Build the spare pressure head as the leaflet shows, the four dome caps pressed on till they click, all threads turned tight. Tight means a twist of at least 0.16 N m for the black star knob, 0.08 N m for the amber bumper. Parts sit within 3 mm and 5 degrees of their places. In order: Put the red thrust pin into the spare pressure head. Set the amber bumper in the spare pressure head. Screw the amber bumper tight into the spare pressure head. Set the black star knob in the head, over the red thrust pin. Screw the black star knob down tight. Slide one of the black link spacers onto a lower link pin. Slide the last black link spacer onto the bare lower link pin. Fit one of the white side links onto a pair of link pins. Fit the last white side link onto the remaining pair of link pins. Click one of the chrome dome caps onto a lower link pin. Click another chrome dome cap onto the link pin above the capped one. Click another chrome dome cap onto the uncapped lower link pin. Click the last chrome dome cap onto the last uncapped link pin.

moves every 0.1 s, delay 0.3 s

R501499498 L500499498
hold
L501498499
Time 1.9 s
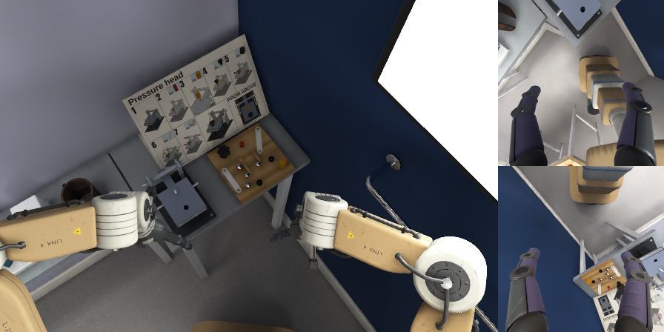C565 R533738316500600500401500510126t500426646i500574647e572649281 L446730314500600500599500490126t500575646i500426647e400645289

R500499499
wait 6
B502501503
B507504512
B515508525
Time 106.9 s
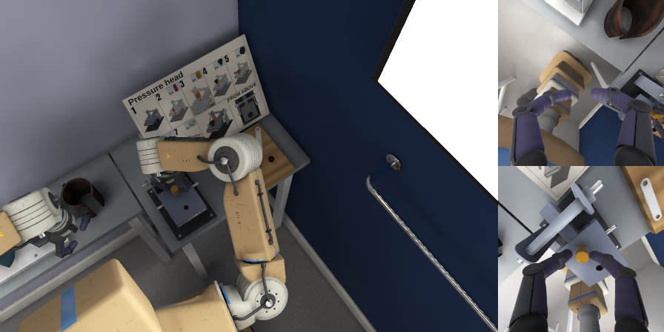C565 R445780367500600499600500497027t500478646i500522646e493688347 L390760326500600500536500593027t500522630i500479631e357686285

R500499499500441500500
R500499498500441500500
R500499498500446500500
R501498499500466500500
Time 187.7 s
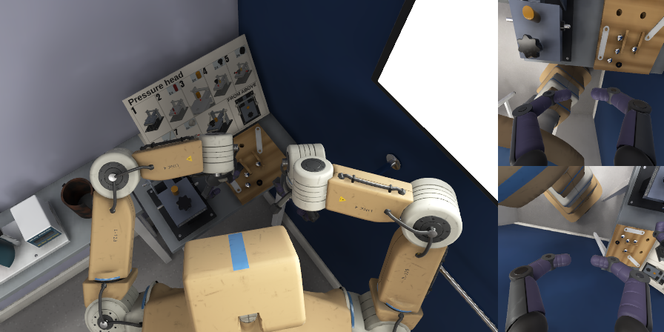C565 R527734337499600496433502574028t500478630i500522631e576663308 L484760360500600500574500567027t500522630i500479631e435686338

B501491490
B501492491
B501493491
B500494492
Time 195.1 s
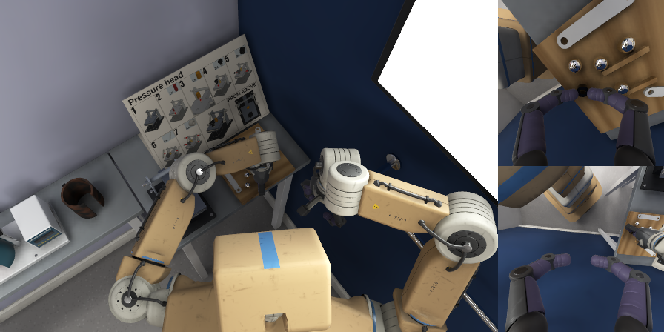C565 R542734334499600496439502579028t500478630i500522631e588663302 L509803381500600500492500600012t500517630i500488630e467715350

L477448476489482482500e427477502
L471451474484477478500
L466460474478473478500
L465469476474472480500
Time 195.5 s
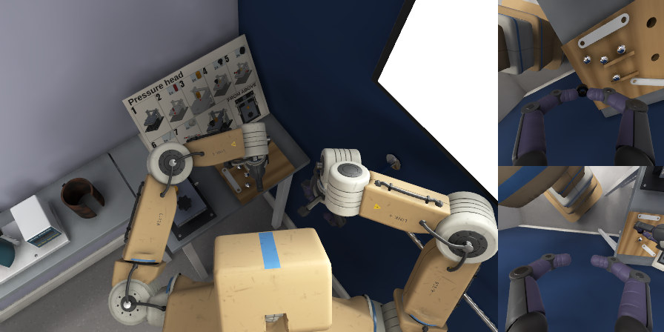C565 R542734334499600496439502579028t500478630i500522631e588663302 L506783375510599497483505598012t500516630i500488631e453701351

L466477478472471481500
L467483479472471483500
L468487480470471484500
L468491481469472484500
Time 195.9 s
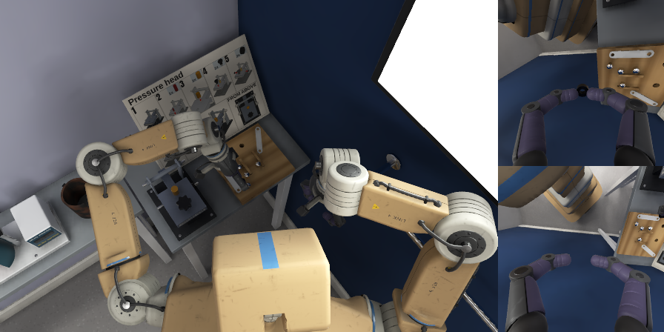C565 R542733334499600496439502579028t500478630i500522631e588663302 L494766365543588481455539580012t500516630i500488631e417703349

L469494482468472485500
L471497483469473487500
L472499484468474488500
L472500485467475488500
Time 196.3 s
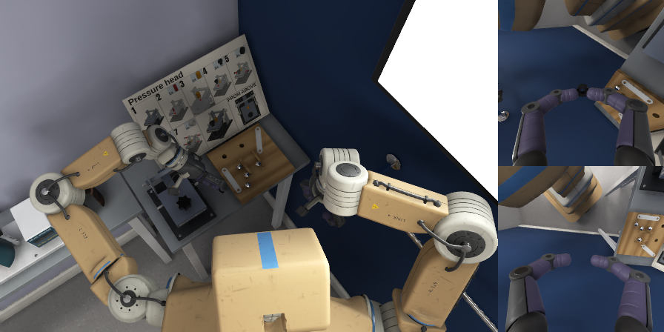C565 R541733334499600496439502579028t500478630i500522631e588663302 L481760357572565474444576534012t500516630i500488631e389719336

L472501485467475489500
L471503485467475489500
L472505486467475488500
L472507487468475488500
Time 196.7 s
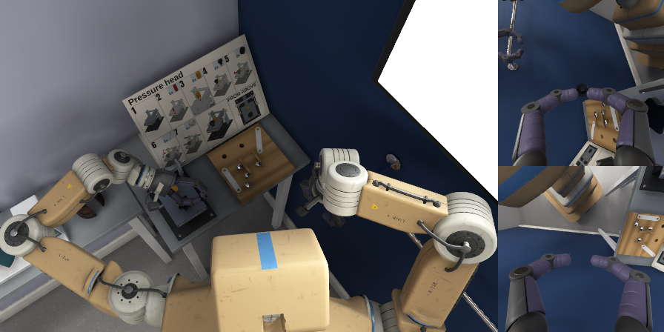C565 R541733334499600496439503579028t500478630i500522631e588663302 L469759351590539481457587475012t500516630i500488631e373729314

L471509488469475487500e496485455
L470512489470474486500e500489460
L467516491472473484500
L464522493473473482500
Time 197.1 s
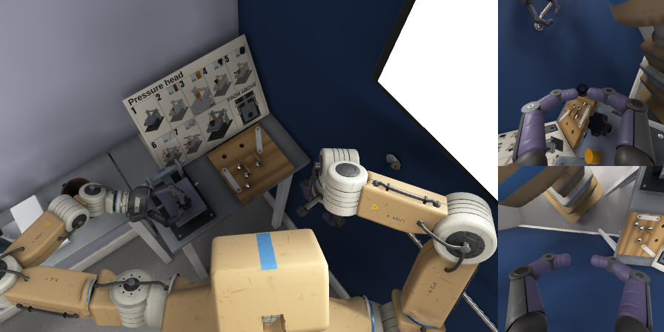C565 R541733334499600496439503579028t500478630i500522631e588663302 L456761346598520503489566426011t500516630i500488631e367724290

L464531500477475481500
L465540506482478482500e497523525
L473542513488484489500e499530546
L483539517493491495500
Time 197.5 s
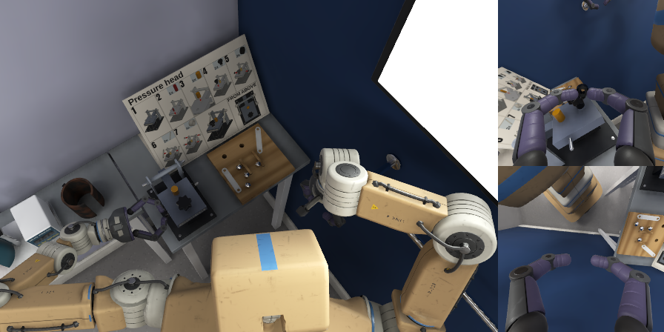C565 R542733334499600496439503579028t500478630i500522631e588663302 L442768344593506535532527409011t500516630i500488631e367720276

L494529516497496498500
L499518513499498499500
L502507507
hold
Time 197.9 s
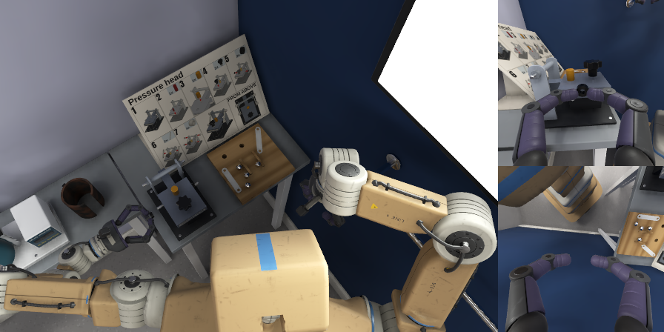C565 R541734335499600496439503579028t500478630i500522631e588663302 L429785349583500556556501417011t500516630i500488631e367731290

L502499500
hold
hold
hold
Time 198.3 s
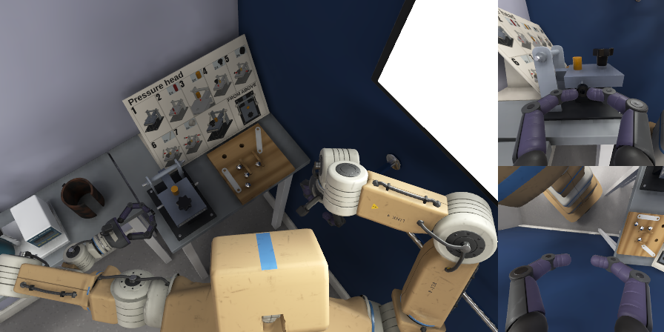C565 R542733334499600496439502579028t500478630i500522631e588663302 L428790353582500557557499418011t500516630i500488631e368736297

hold
hold
L502498499
hold
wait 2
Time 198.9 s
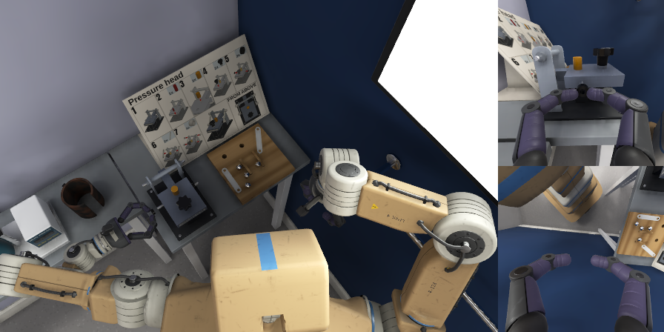C565 R542733334499600496439503579028t500478630i500522631e588663302 L429790353582500557557500418011t500516630i500488631e368736297

L502499500
L502499501499500502500
L503500502499499502500
L503499502
L504499502
L505498502500500501500e500500497
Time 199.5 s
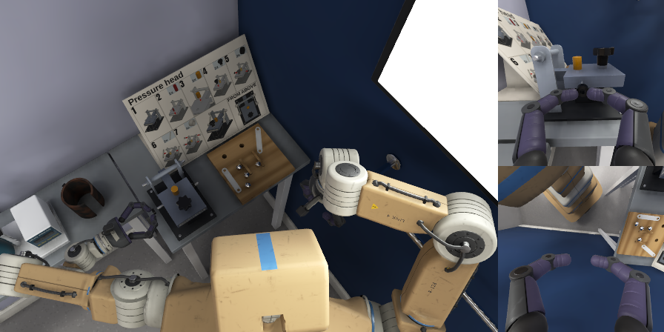C565 R541734334499600496439503579028t500478630i500522631e588663302 L429790353582501557557500418011t500516630i500488631e368736297

L506499502e500500497
L506499502e501501497
L506498502e500501501
L505498502
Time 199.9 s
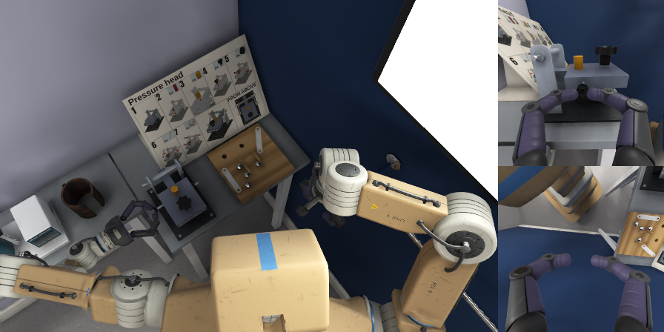C565 R541734334499600496439503579028t500478630i500522631e588663302 L431791355582502558558500418011t500516630i500488631e368736297

L506498503
L506498502
L506498502
L506498502t500494496i500510494
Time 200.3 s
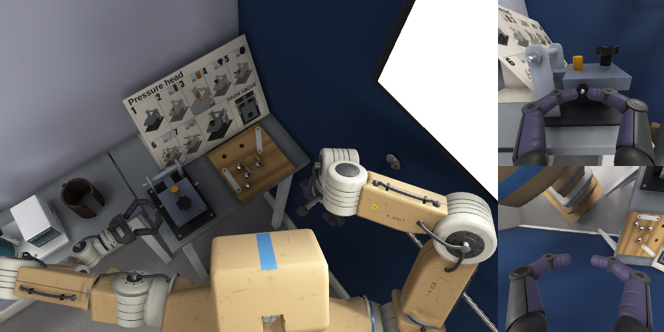C565 R541733334499600496439503579028t500478630i500522631e588663302 L432791356582503558558500418011t500516630i500488631e368736296

L506498502
L506498502
L501498499
hold
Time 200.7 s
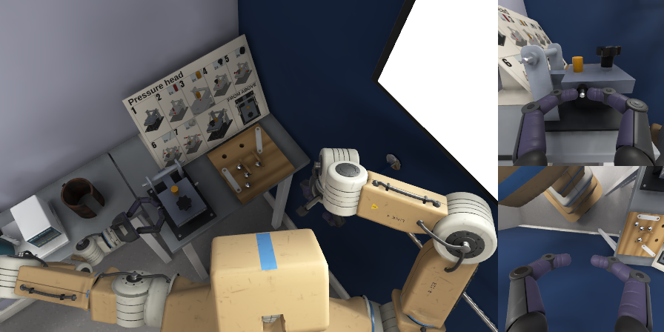C565 R541733334499600496439503579028t500478630i500522631e588663302 L435791357582503558558500418011t500516630i500488631e368736297

hold
hold
hold
hold
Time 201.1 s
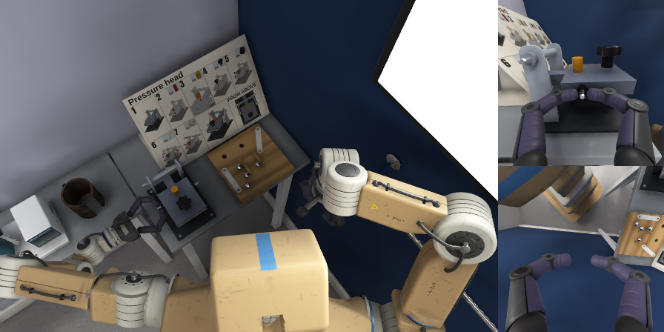C565 R542734334499600496439503579028t500478630i500522631e588663302 L435791358582503558558500418012t500517630i500488631e368736297

Lt500494498i500509496
L500498498t500497499i500504498
L499498498t500501500i500499500
L498499498t500503500i500497500
L493499494t500505500i500495500
L489496490i500492500
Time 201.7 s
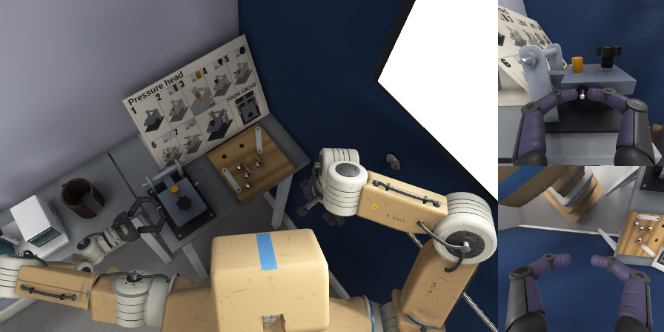C565 R542733334499600496439503579028t500478630i500522631e588663302 L435791358582503558558500418012t500516630i500488631e368736297

L491481491
L496465496502500502500
L505451501507500505500
L514443505512501509500
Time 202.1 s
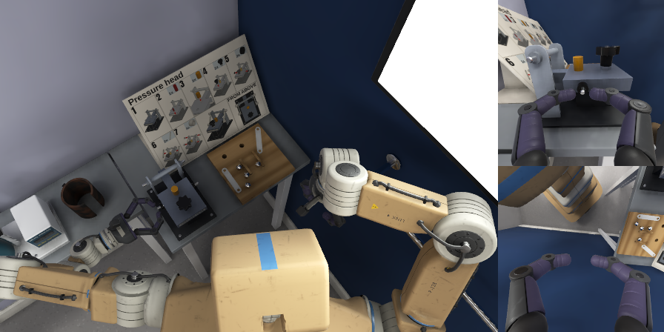C565 R542734334499600496439503579028t500478630i500522631e588663302 L432790356582503558558500418021t500521630i500483631e368735296

L525445512518502515500
L534452518521503522500
L540464522518504530500
L541476521513506536500
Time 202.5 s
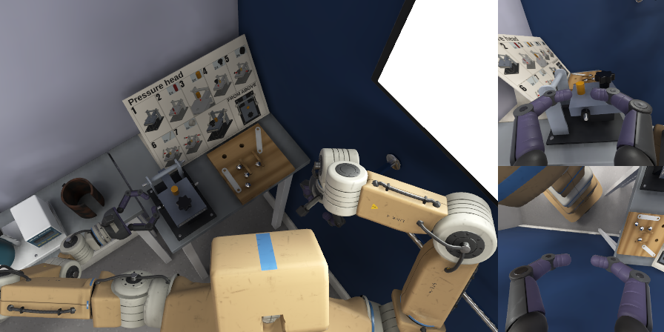C565 R542733334499600496439503579028t500478630i500522631e588663302 L433772356581503558558512419025t500522630i500480631e366722284

L539487519509508538500
L534493518506509537500
L530497518503510535500
Re498500501 L527500518500510534500e521530591
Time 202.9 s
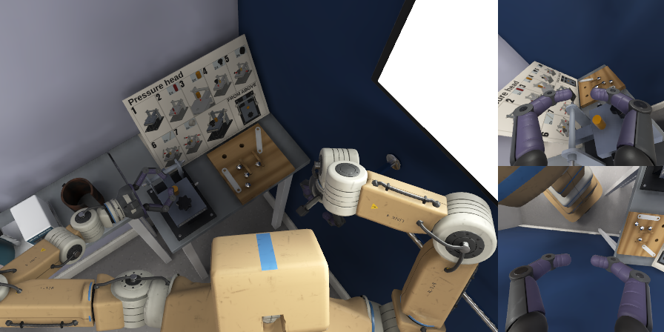C565 R542734334499600496439503579028t500478630i500522631e588663302 L449758365581521555539552424025t500522630i500480631e367716281

L527503518498512534500e541512604
L531508518496515536500e560483601
L535515517493518538500e576460589
L535522516491520538500e584446566
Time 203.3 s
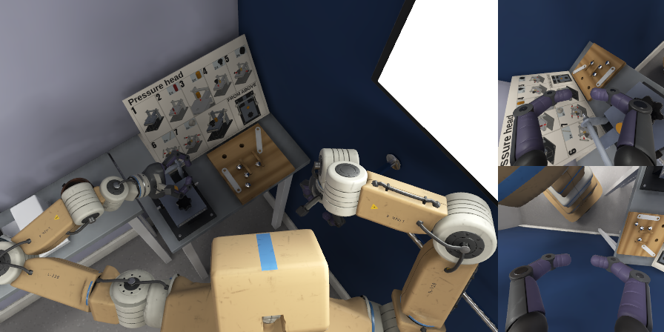C565 R541734334500600496439503579028t500478630i500522631e588663302 L462758372569556546497566425025t500522630i500480631e371728308

L532530515489521537500e592448548
L528540515487519533500e597459532
L524548514487517528500e598475519
L516551511490513521500e582493510
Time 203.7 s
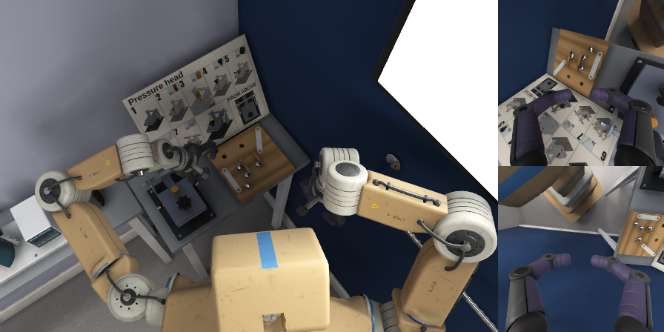C565 R542733335499600496439503579028t500478630i500522631e588663302 L475765380541588525447545429025t500522630i500480631e400714344

L509546507494508513500e556505504
L502535503e528511503
L499523500500501502500
L498511499
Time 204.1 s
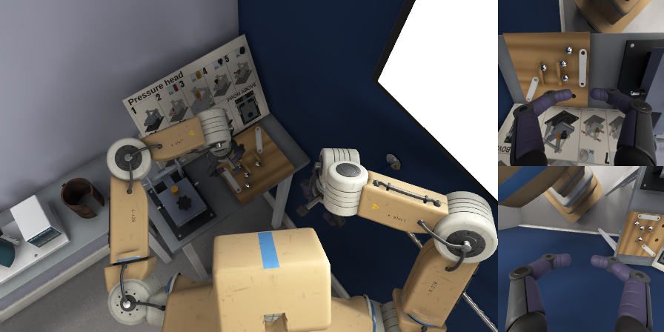C565 R542734335499600496439503579028t500478630i500522631e588663302 L485784385505600502419506442025t500522630i500480631e438703353

hold
hold
hold
hold
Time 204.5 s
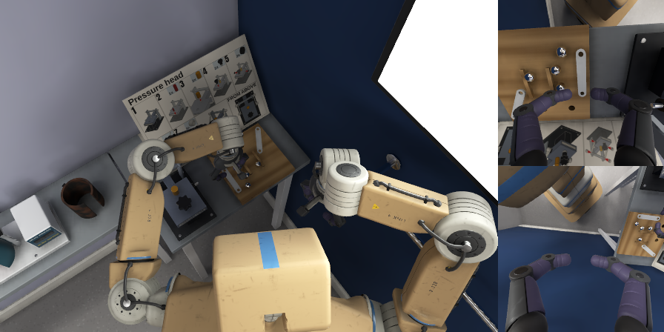C565 R542733334499600496439503579028t500478630i500522631e588663302 L485795386500600500417500444025t500522630i500480631e445707353

hold
L499499498
hold
L499499499
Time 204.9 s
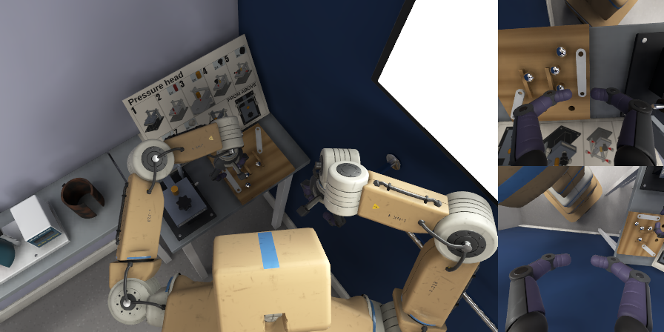C565 R542733334499600496439502579028t500478630i500522631e588663302 L485795386500600500417500444025t500522630i500480631e445707354

hold
hold
hold
hold
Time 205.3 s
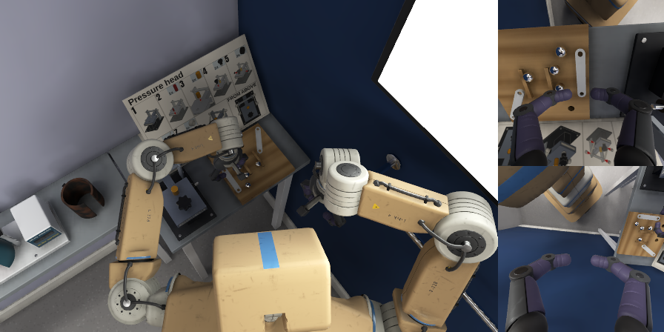C565 R542733334499600496439502579028t500478630i500522631e588663302 L485795385500600500417500444025t500522630i500480631e445707354

hold
hold
hold
hold
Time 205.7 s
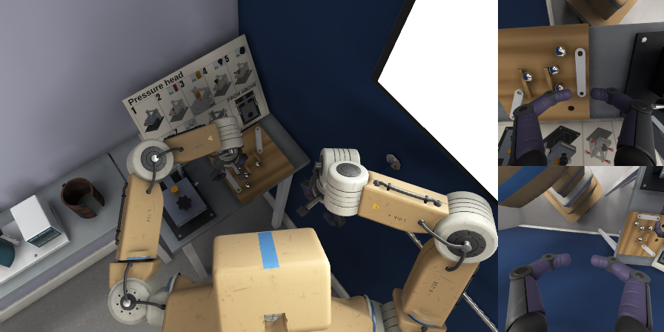C565 R542733334499600496439503579028t500478630i500522631e588663302 L485795386500600500417500444025t500522630i500480631e444707354

hold
hold
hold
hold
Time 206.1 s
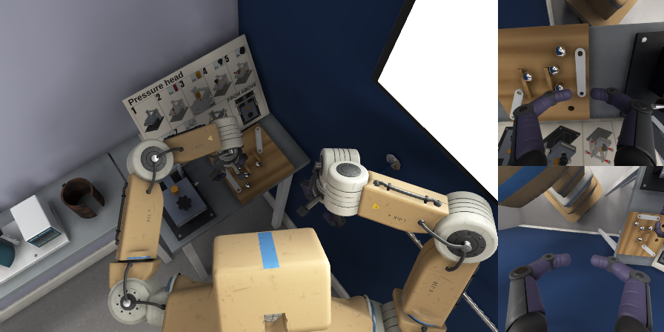C565 R542733334499600496439503579028t500478630i500522631e588663302 L485795386500600500417500444025t500522630i500480631e444707354

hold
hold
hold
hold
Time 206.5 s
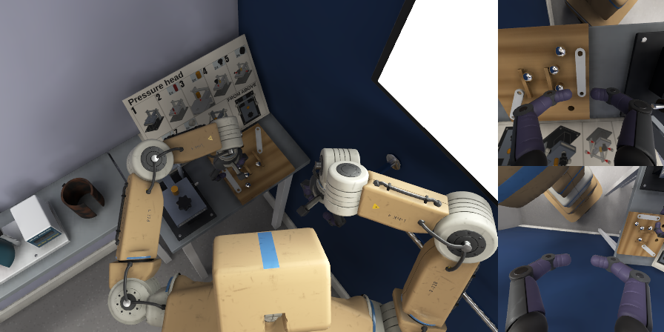C565 R542733334499600496439502579028t500478630i500522631e588663302 L485795386500600500417500444025t500522630i500480631e444707354

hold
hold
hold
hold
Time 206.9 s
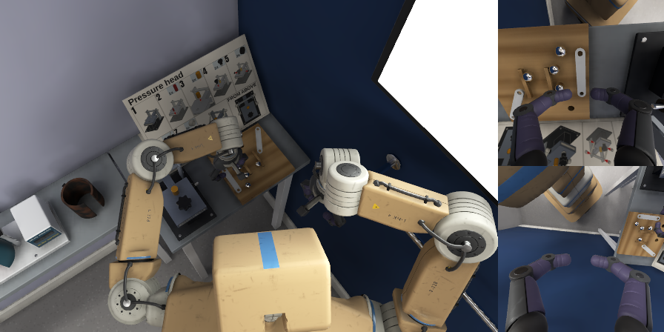C565 R542733334499600496439503579028t500478630i500522631e588663302 L485795386500600500417500444025t500522630i500480631e444707354

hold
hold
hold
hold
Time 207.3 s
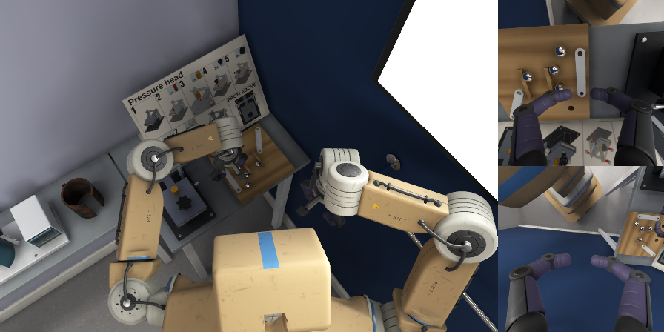C565 R542733334499600496439502579028t500478630i500522631e588663302 L485795386500600500417500444025t500522630i500480631e444707354

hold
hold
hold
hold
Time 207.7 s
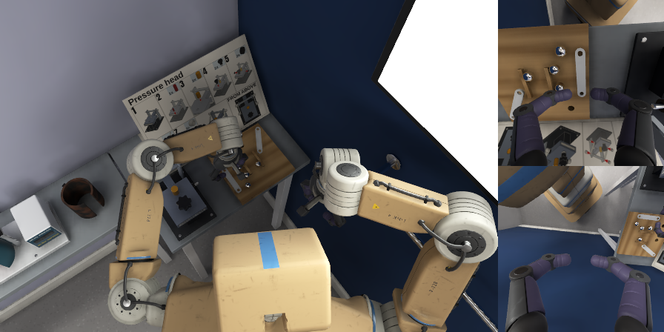C565 R542733334499600496439502579028t500478630i500522631e588663302 L485795386500600500417500444025t500522630i500480631e444707354

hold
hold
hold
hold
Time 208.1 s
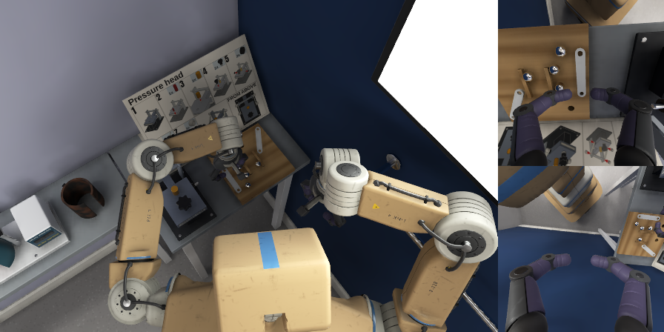C565 R542733334499600496439503579028t500478630i500522631e588663302 L485795386500600500417500444025t500522630i500480631e444707354

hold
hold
L500506498
L500515498500501500500
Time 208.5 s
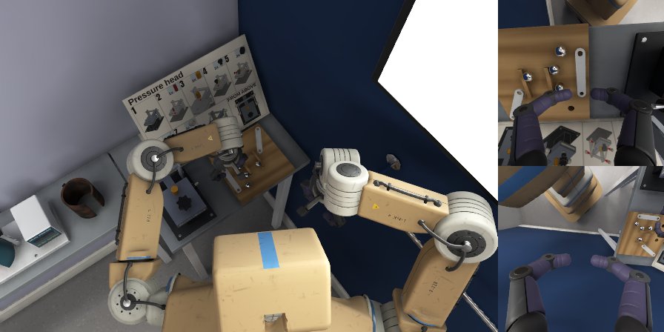C565 R542733334499600496439503579028t500478630i500522631e588663302 L485795386500600500417500444025t500522630i500480631e444707354

L501521498
L500522498
L500518498
L500512498
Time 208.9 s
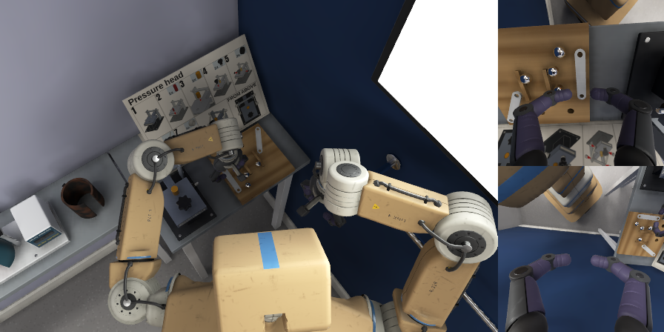C565 R542733334499600496439502579028t500478630i500522631e588663302 L485798385500600500417500445025t500522630i500480631e445709354

L500506498
hold
hold
hold
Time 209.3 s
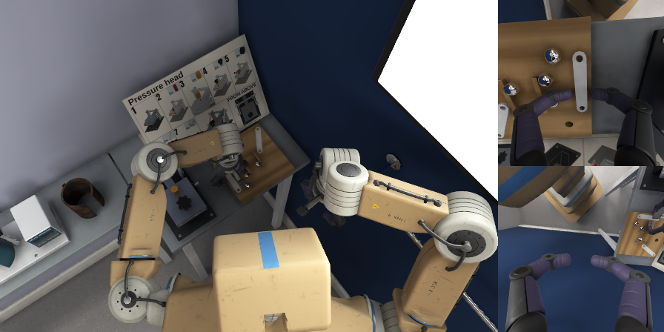C565 R542733334499600496439503579028t500478630i500522631e588663302 L485807385500600500416500445025t500522630i500480631e445714355

hold
hold
hold
hold
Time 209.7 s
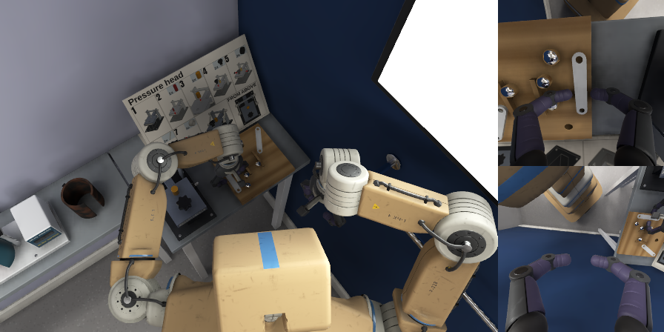C565 R542733334499600496439502579028t500478630i500522631e588663302 L485807385500600500416500445025t500522630i500480631e445715355

hold
hold
hold
hold
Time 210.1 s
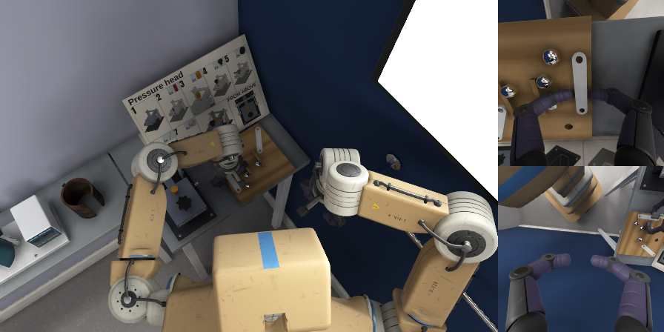C565 R542733334499600496439503579028t500478630i500522631e588663302 L485807385500600500416500445025t500522630i500480631e445715355

hold
hold
hold
hold
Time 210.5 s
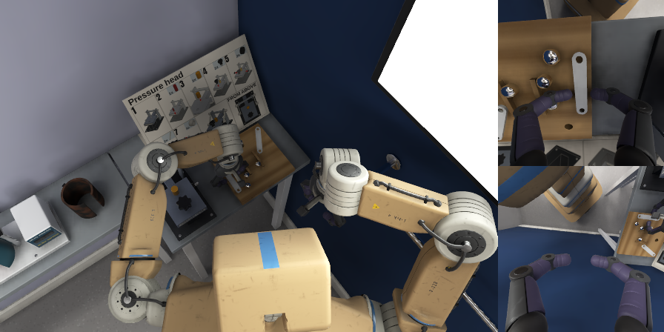C565 R542733334499600496439503579028t500478630i500522631e588663302 L485807385500600500416500445025t500522630i500480631e445715355

hold
Lt500494500i500505500
hold
Lt500495500i500505500
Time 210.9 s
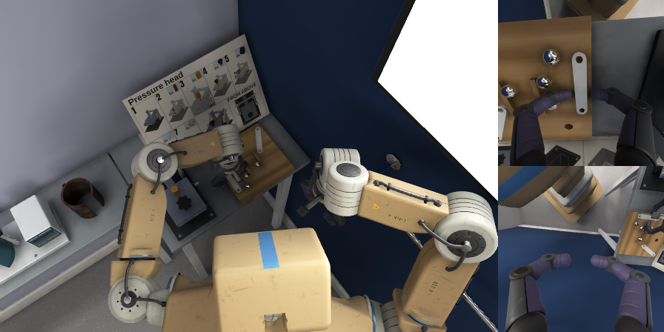C565 R542733334499600496439502579028t500478630i500522631e588663302 L485807385500600500416500445025t500522630i500480631e445715355

Lt500497500i500505500
Lt500498500i500505500
Lt500501499i500502499
Lt500499498i500505497
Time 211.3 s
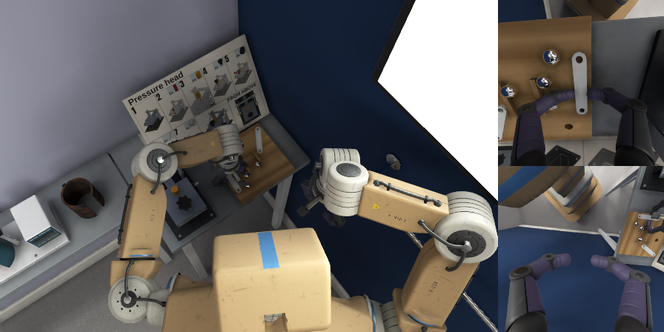C565 R542733334499600496439502579028t500478630i500522631e588663302 L485807385500600500416500445015t500516630i500484631e445715355

hold
L500497499t500497499i500505498
L500490499
L500479499500500499500t500496499
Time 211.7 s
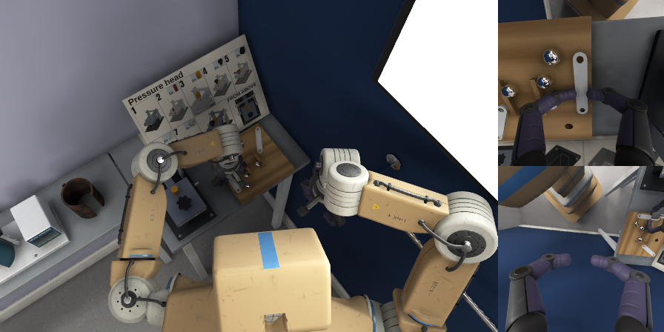C565 R542734334499600496439502579028t500478630i500522631e588663302 L485807385500600500416500445013t500516629i500486630e445715355

L500465498501500497500i500506497
L498455497504501492500t500495498i500507497e471473494
L493446494510501482500t500494497i500508496e436474488
L487446492516502472500e405486477
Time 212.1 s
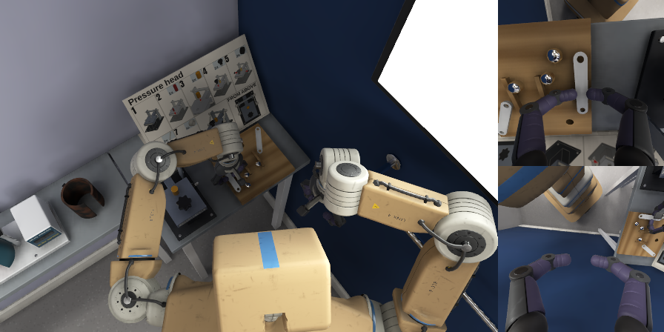C565 R542734335499600496439503579028t500478630i500522631e588663302 L485803385501600500416501445012t500516630i500487630e445712355

L482453490520502465500t500493496i500510495
L481462488522501463500i500511494
L479469487524500462500
L478475487525500463500
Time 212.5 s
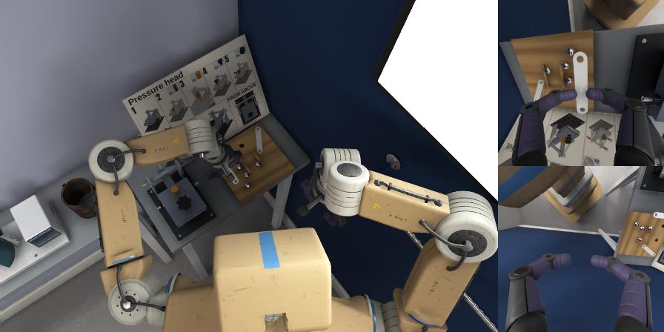C565 R542734334499600496439502579028t500478630i500522631e588663302 L483783384525596514419529449012t500515630i500487631e419703349

L476478486527499463500
L473480485529497463500
L466482485530494465500
L457485484530493472500
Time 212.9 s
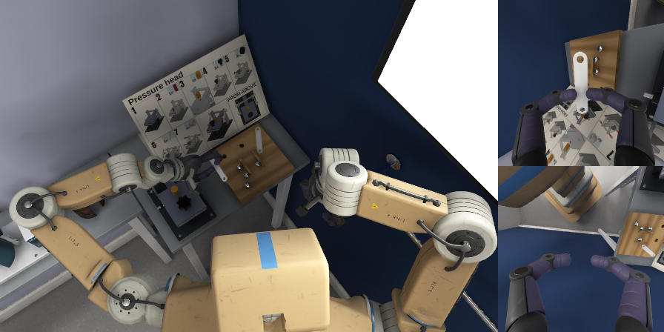C565 R541733334499600496439503579028t500478630i500522631e588663302 L476768380569561540448580468012t500515630i500487631e380719325

L447489480528493483500
L441494476525495495500
L441502474520498508500
L442513475518501517500e497486462
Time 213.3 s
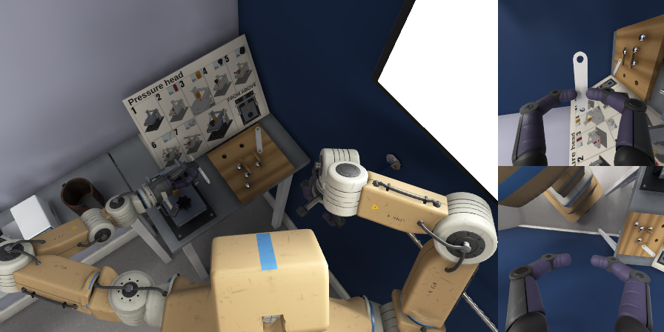C565 R542733334499600496439502579028t500478630i500522631e588663302 L463759374581503558493600504012t500515630i500487631e368731300

L446525478516503521500e498492474
L455535484514503521500e500499492
L469544490511503517500e500508514
L482545495508502512500e501515531
